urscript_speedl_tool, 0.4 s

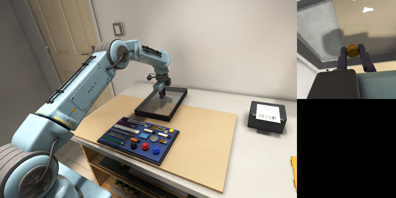R 32 429 829, 0 100 -1, -46 -1 -89, 27. Base. Camera 499, -6 48 88, 99 12 0

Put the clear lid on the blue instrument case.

speedl(in_tool([-0.003, 0.087, -0.104, 0.01, 0.00, -0.45]), a=5)
rq_move(255)
set_base([0.000, 0.000, 0.000])
